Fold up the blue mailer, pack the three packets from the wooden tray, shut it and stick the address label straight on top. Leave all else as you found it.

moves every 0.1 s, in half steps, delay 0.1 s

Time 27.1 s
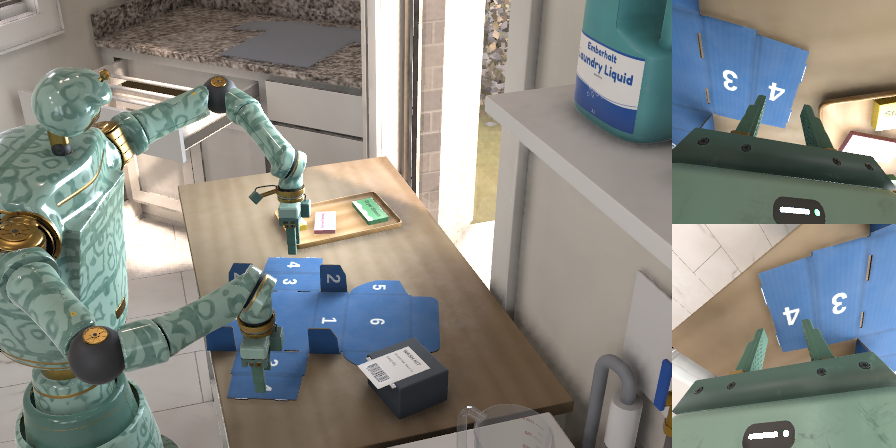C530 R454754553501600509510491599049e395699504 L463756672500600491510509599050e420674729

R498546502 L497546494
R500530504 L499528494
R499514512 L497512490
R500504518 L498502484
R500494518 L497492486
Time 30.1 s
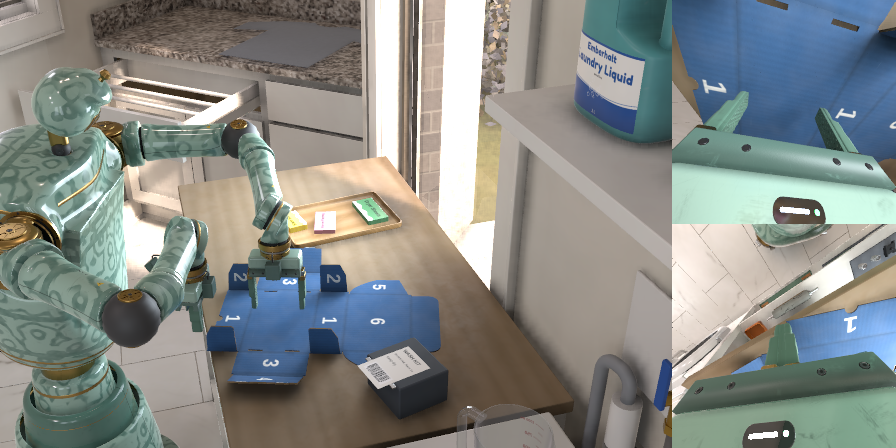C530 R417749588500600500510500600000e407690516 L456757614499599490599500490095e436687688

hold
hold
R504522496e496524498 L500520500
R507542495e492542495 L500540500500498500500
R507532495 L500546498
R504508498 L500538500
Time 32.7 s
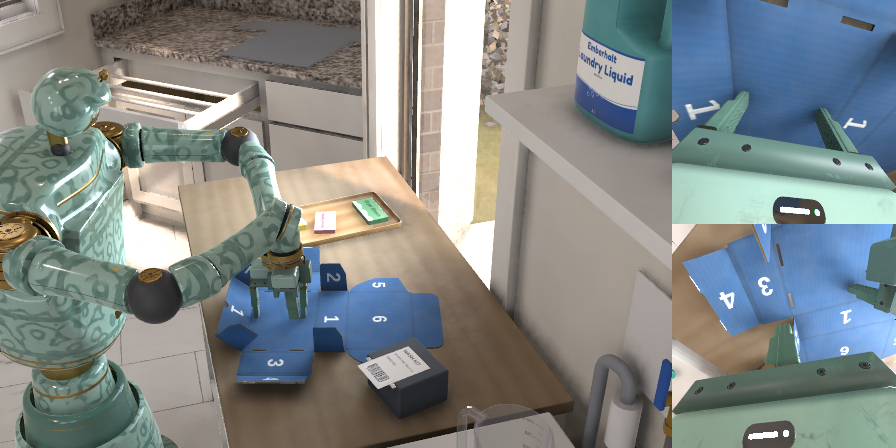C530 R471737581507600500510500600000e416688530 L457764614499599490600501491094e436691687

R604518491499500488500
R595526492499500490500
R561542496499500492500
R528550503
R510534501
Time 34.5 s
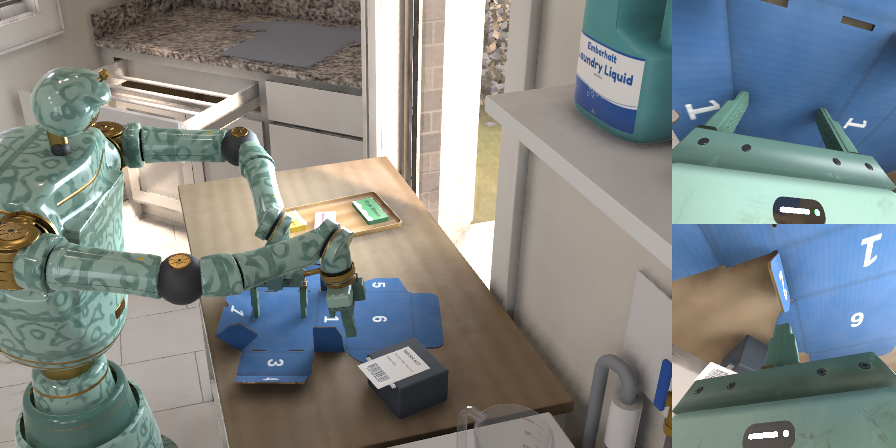C530 R497748580516599499509500600000e422695551 L457764614499599490600501491094e436691687

R511524511
R498540502
R478520500
R462486502498500498500
R455470503499500494500
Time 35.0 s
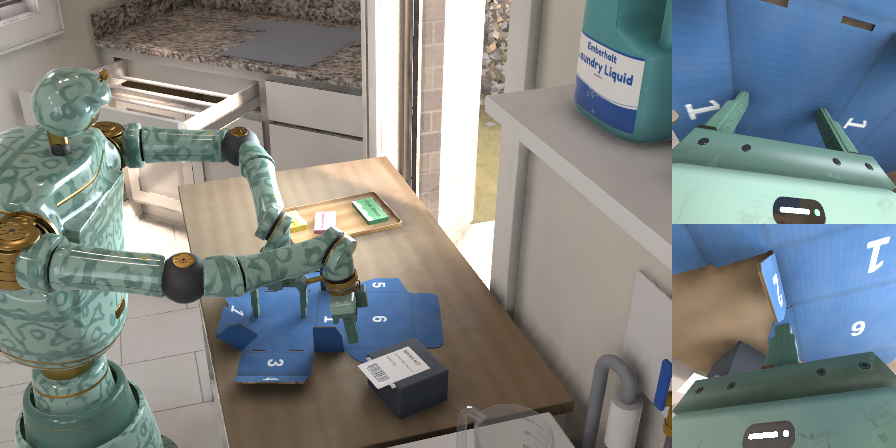C530 R497753582515599499506500600000e422697554 L457764614499599490600501491094e436691687

R455470503501500492500
R453480505501498490500
R451486507499498488500
R447496507500500484500
R445506506498500480500
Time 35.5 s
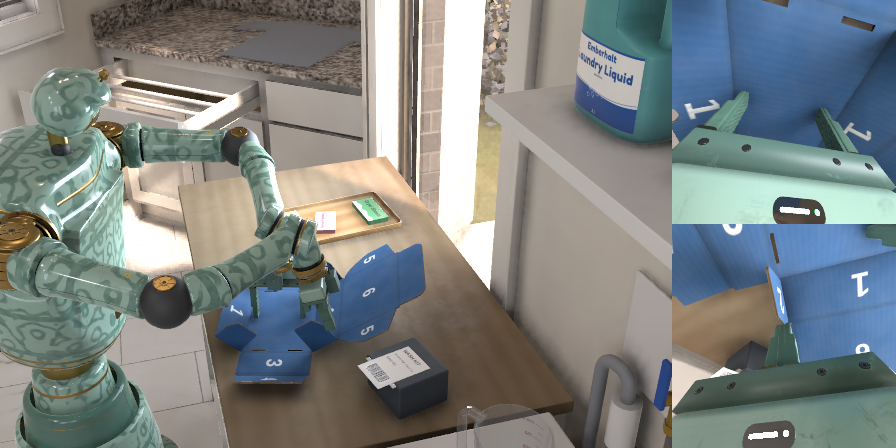C530 R485745583527596498506500600000e417696534 L457764614498599490600501491094e436691687

R447516505498500478500
R451522505498500476500
R465530504500498482500
R484532502501498492500
R496530502500500500500
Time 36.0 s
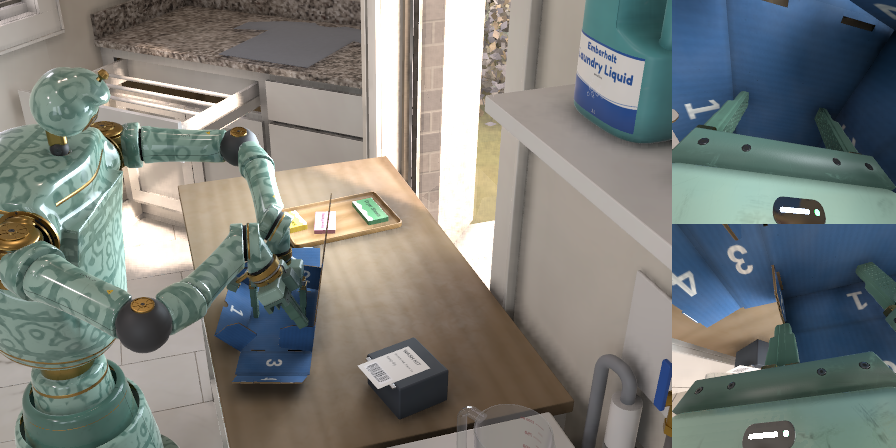C530 R472744584550587497506500600000e410699522 L457764614499599490600501491094e436691686

hold
hold
hold
L493498513502498498480
L487468529506498499500
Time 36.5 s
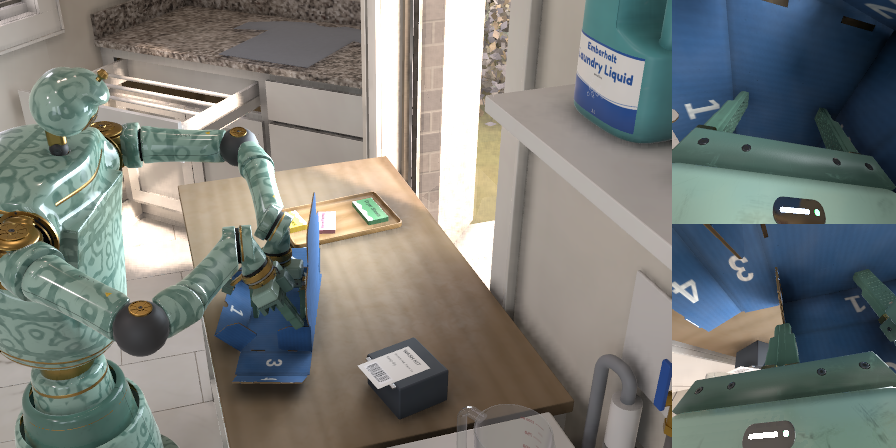C530 R471745585551586497506500600000e410699521 L457764614499599490600500491094e435692686

L486430541508498499500e497434532
L481410548510496499500
L472414559510496499500
L463430569510498501500
L450456577
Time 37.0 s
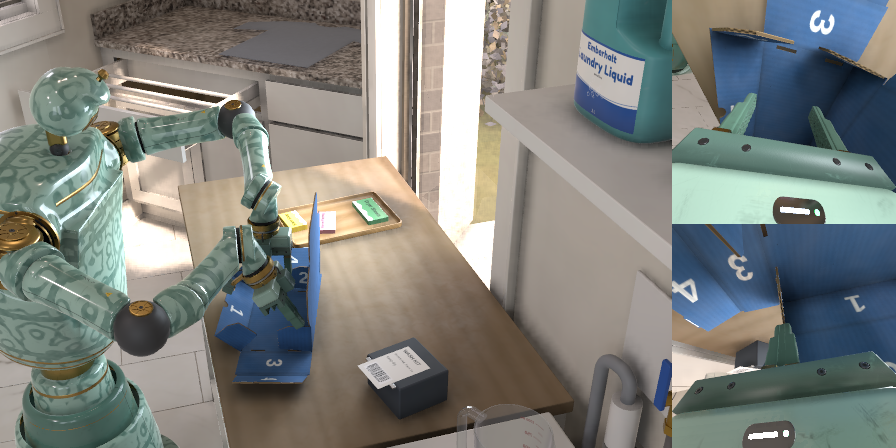C530 R471745585551586498505499600000e410699521 L451747626501600497600499493074e434676696

L444484579
L464520555
L494546523502500500500
L514542503501500494500
L523522496499500488500
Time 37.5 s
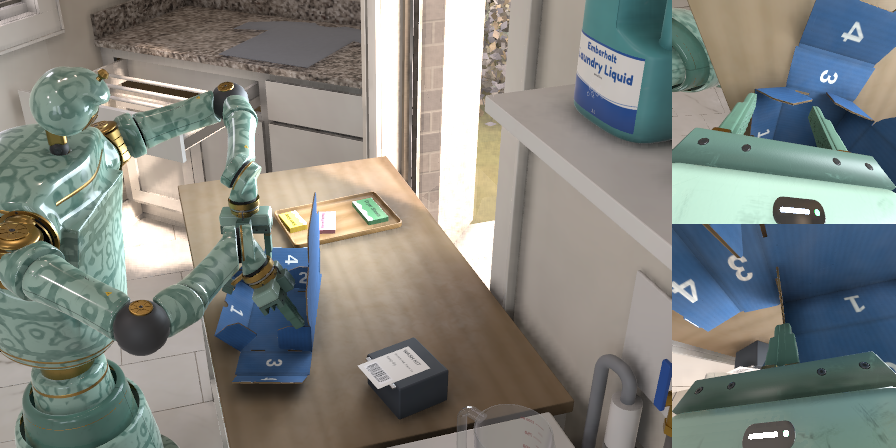C530 R471745585550586498505500600000e410699521 L440745642501600500600499493074e429673711

L531504495499500486500
L541492496499500486500
L549494497
L551504495500500500500
L551514495501500510500
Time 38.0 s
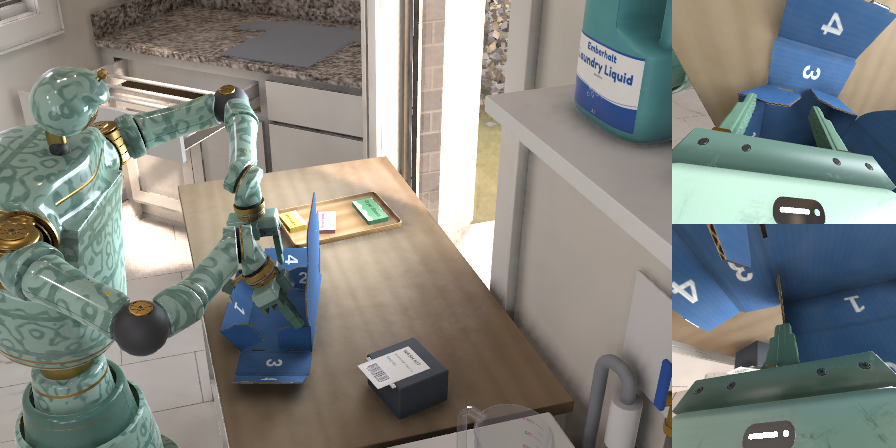C530 R471745585551586498505499600000e410699521 L448746641511599499599489493074e430674710

L549522495501500514500
L537526496501500512500
L520524498501500508500
L510520499500498504500
hold
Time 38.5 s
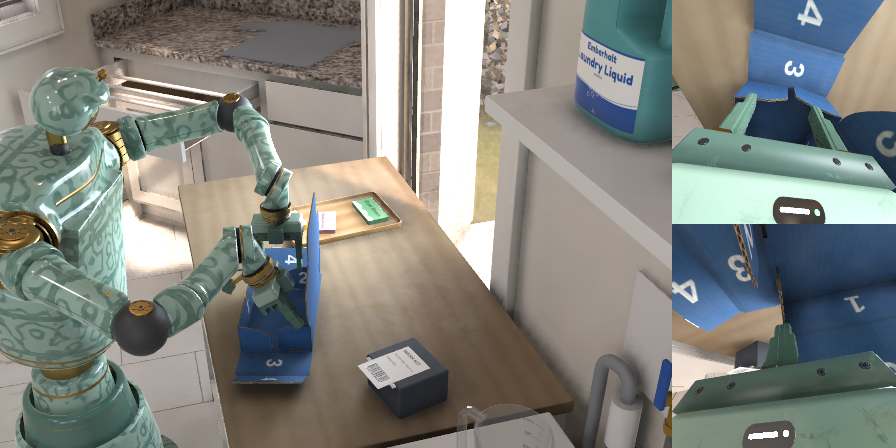C530 R471745585550586498505499600000e410699521 L458748640500600500600500493074e432678705

hold
R494494477500500504500
R477468453501500508500
R455466429507500515500
R441492409510500523500
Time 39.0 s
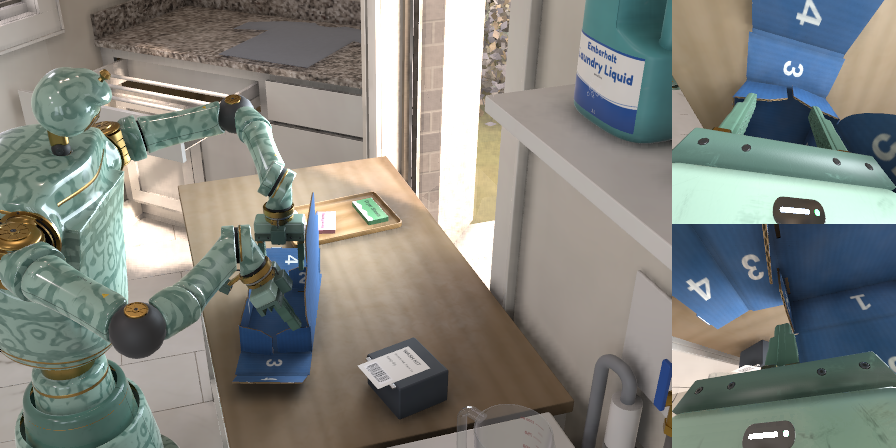C530 R469742580548588498505499600000e407697517 L458749640499600500600501494074e432678706

R461520393511500527500
R488538386511500527500
R501552392509500525500
R502564406508502523500
R502570446
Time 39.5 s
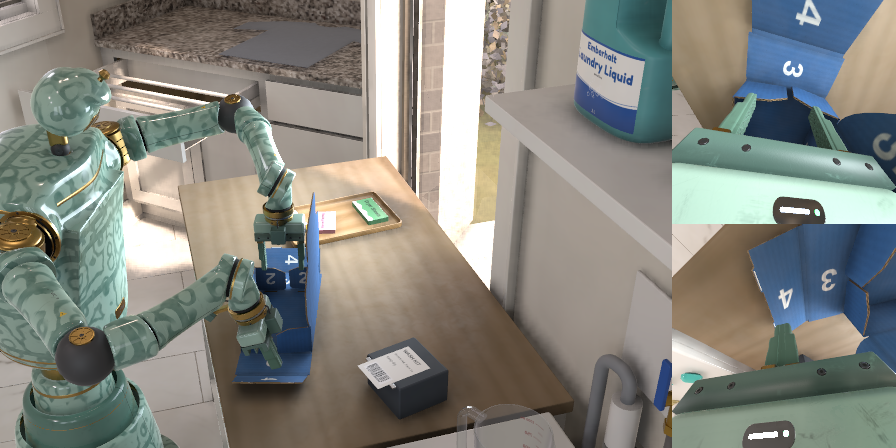C530 R461748552527596507506491599000e391697501 L458749640499600500600501494074e432678706

R501568486502500504500
R501544512504500500500
R502516522506500499500
R504492523510500499500
R502478520512500499514
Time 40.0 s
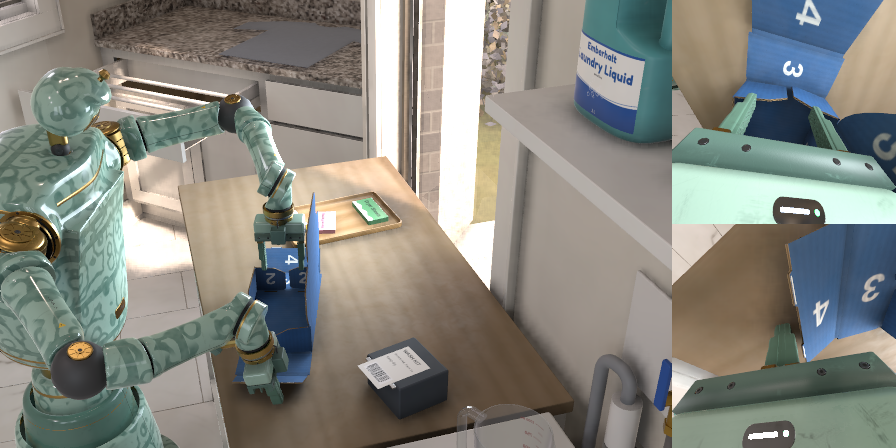C530 R461761548521597512507487599000e389703501 L458749640499600500600501494074e432678705

R502472520512500497500
R501474528514500499528 L500516498
R506474525512500499500
R505476527510500499526
R505468527510500499500
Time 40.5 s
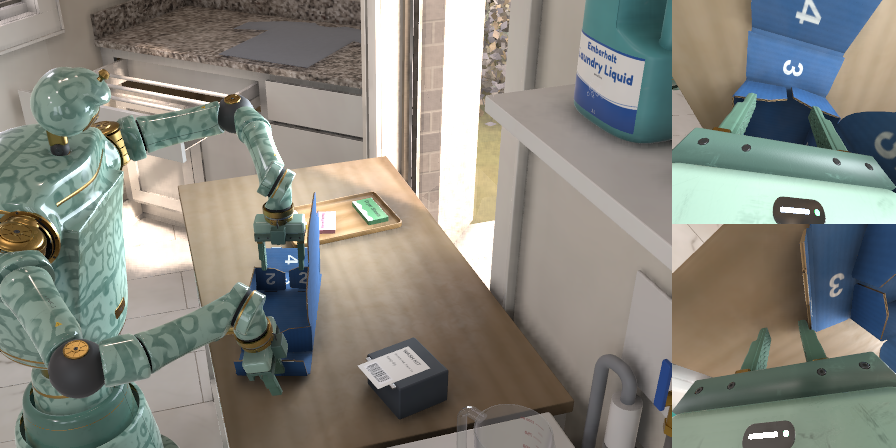C530 R461754553522595523507475597040e388702500 L458749640499600500600501494074e432678705

R505458531510500501506
R506454543506500499500
R506458559502502496500
R508470573500502496500
R510482581500500496500
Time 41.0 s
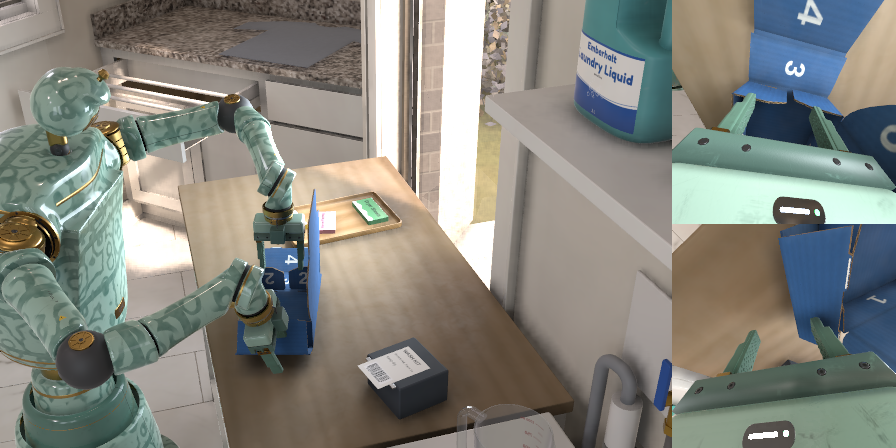C530 R462743564524593528507469595071e392698502 L458748640498600500600502493074e432678705

R510496581499502494500
R508510575499504492497
R508524555499504486500
R508534535498504480477
R508536523492506477500
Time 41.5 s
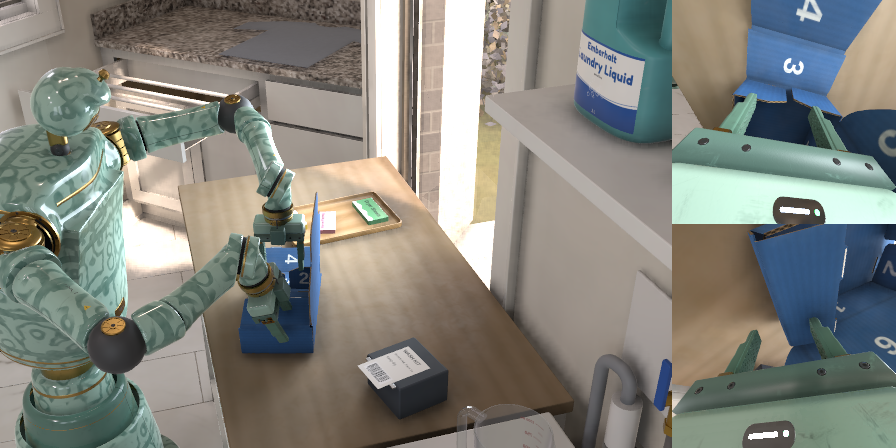C530 R464743583532591527507469595069e402700511 L458749639500600499600500494074e432678705

R509534515485508474485e507518513
R508530505479506474500e509512515
R506526497472504475490
R505524490470502483487
R503526488473500491491
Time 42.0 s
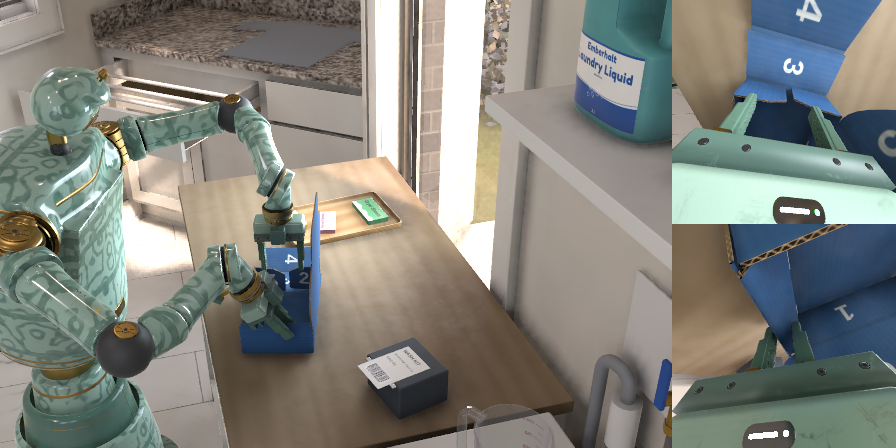C530 R466750587555583511507482598022e404704515 L458749639500600500600500494074e432678705

R503534486478500498500
R503540488482500502493
R503542490
R501546492
R501542492498502504500
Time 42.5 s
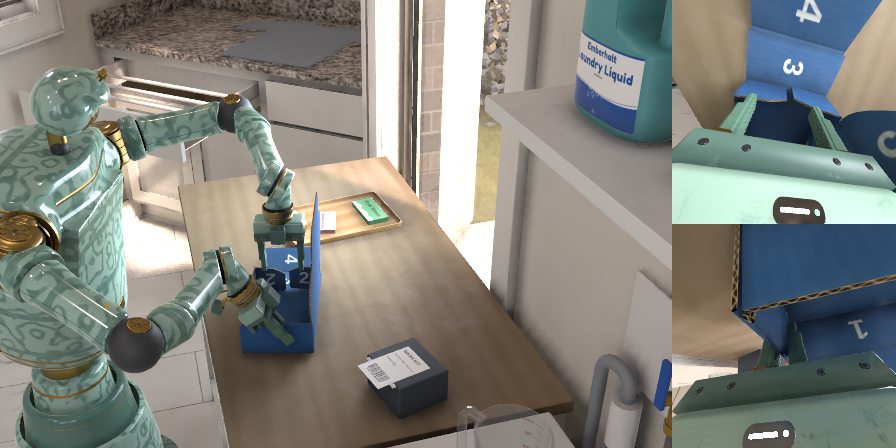C530 R466755586560580497506499600011e406706519 L458749639500600499600500494074e432678705

R501536494
R503532494
R503530494496502500495
R503530492496500498495
R503530494498500498495
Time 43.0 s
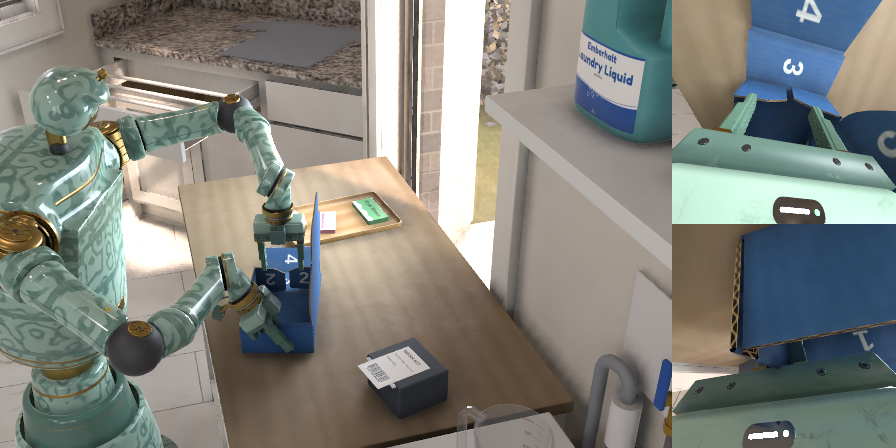C530 R465759585558581497507499600010e406708520 L458749640500600500600500494074e432678705

hold
R503532494496502498510
R503532494496502498506
R505532494
hold
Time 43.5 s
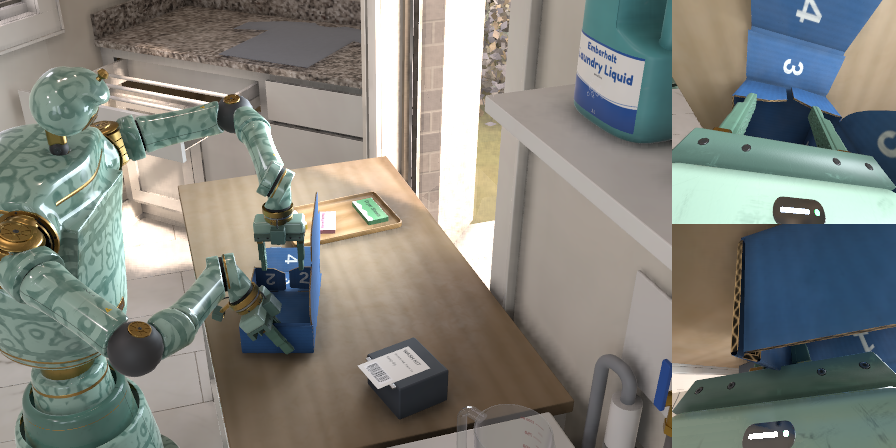C530 R465759585557582497506499600015e406708520 L458749640500600500600500494074e432678705

R505528492494500495507
R505528490488500495500
R503530486484502494500
R503530488486502495500
hold
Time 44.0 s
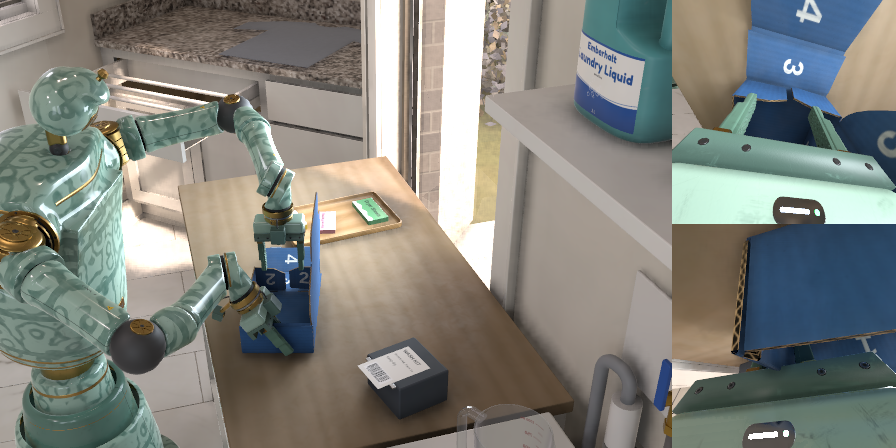C530 R465759585556583493506504600022e407708521 L458749640500600500600500494074e432678705

hold
hold
hold
R508524497503500492493 L498484516500498500460
R514520501511498493500 L497456532500492500460
L508458541494468497460
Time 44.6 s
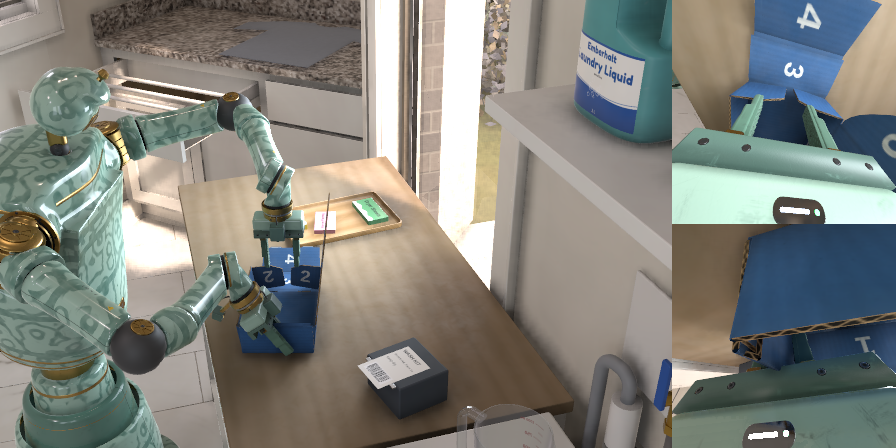C530 R465759585556583496505502600015e407708521 L458746642500600500600500496042e431677707

L517480548490442497467
L522498555488430497500
L522508557488428499500
L518514558488430499500
R509522493 L516518558490430497500
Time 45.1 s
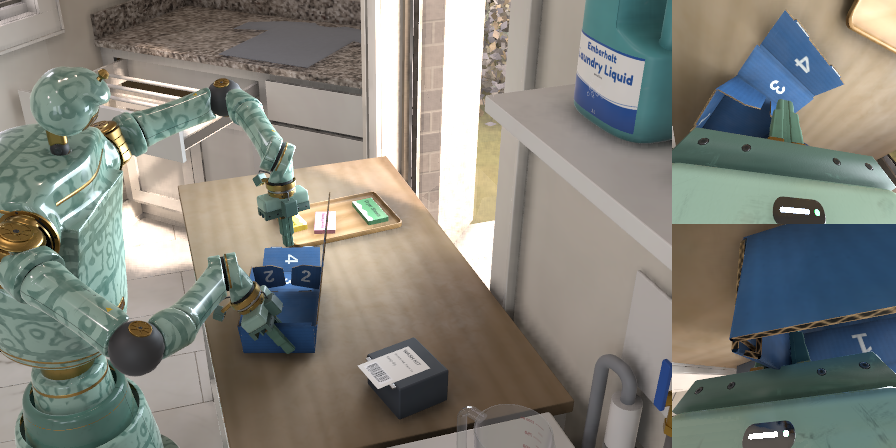C530 R466759586557582498505500600015e406708520 L462742656505600492586500551000e425673721

L514520558490430497500
L512522558488430499500e467504545
L512524558488430499500e468504541
L512526556488432497500
L513538550490438497500
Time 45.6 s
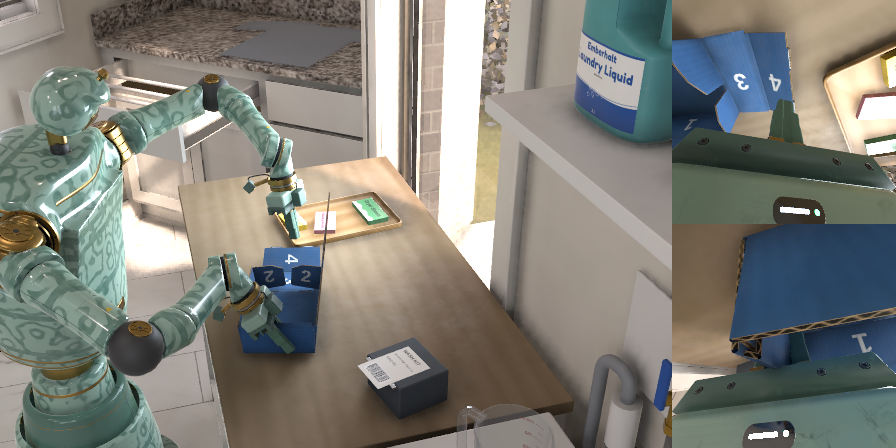C530 R466759586557582498505500600015e406708520 L465748672515598488535506593000e416675734

L510552539492448499500
L508562519496470500500
L504564502498490500500
L501542486496498500500
L502512476494500499500
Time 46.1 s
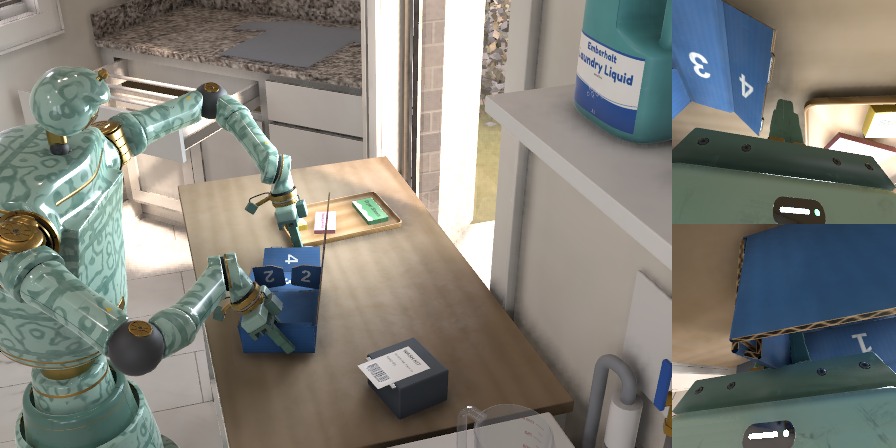C530 R466759586557582498505500600015e406708520 L466762679520597488504511599000e413681738

L502492476490502501500
L502480480488502501514
L502472480486500501500
L500470478486500501540
L500476476488500501500
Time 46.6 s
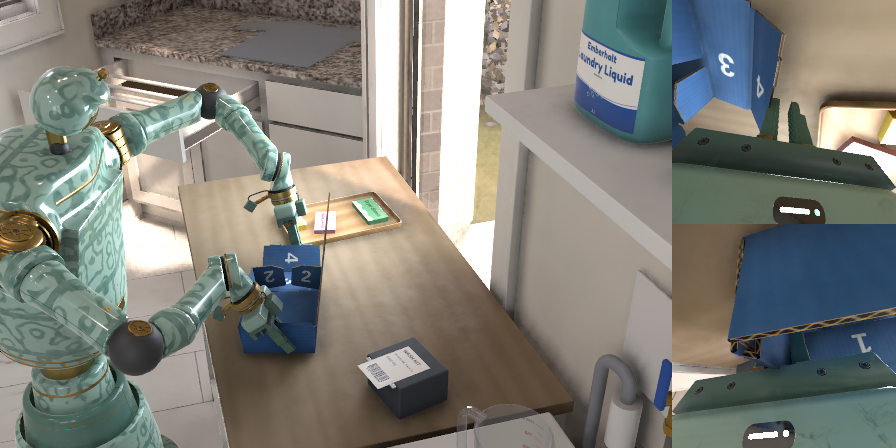C530 R466759586557582498505500600015e406708520 L466757673520595478505522597028e412682739

L501478474490500501526
L501468472492500501500
L501458468492500501506e505476492
L501456456494500499500e512474485
L500460442498500498500
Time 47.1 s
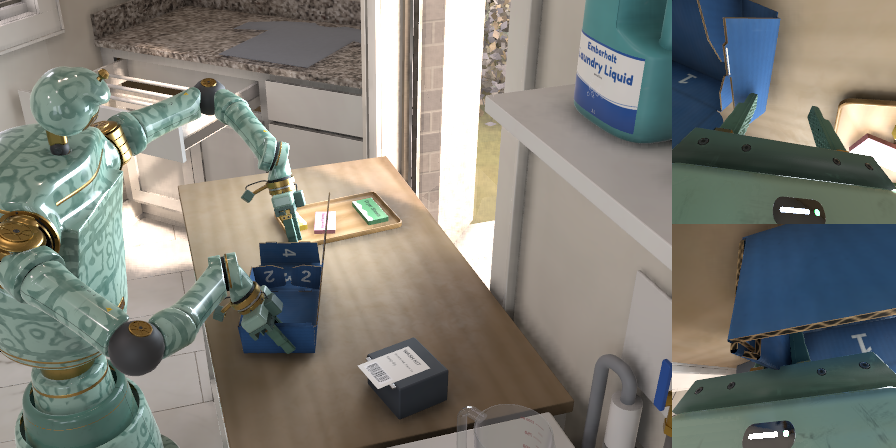C530 R466759586557582498505500600015e406708520 L465747664520593469504531595072e413677738

L499470428500500496500
L500482420498498496500
L500498420499498494500
L502512426499498492497
L504526446499496488500
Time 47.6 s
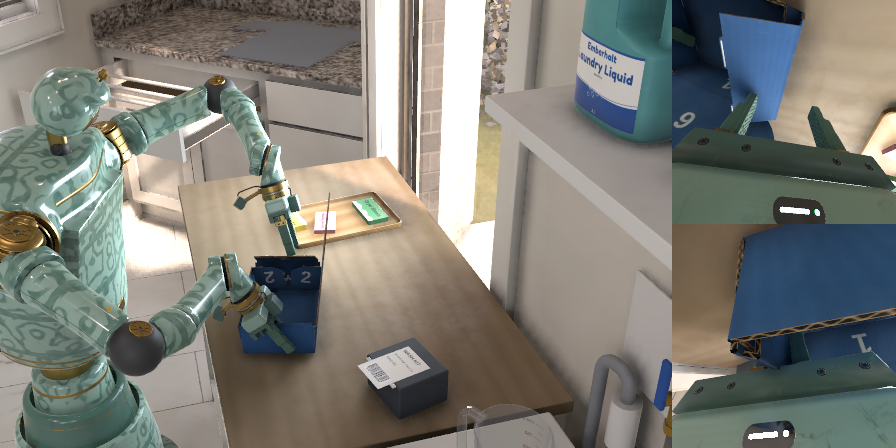C530 R466759586557582497505500600015e406708520 L465742645525592469505531595071e421674728

L505534466500494480477
L506536477505492474500
L508534483511492473484
L509530493519494472500
L510528503525496474490
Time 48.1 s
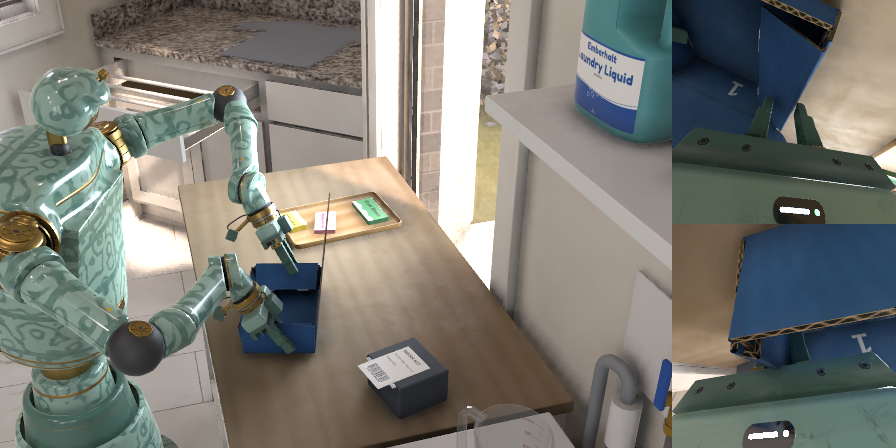C530 R466759586557582497505500600015e406708520 L465750637547585476504525597031e427676718

L509530507526496481488e519500454
L507532507525498489491
L507536509521500496500
R507522495 L507544507516500502491
L505548507510500503500
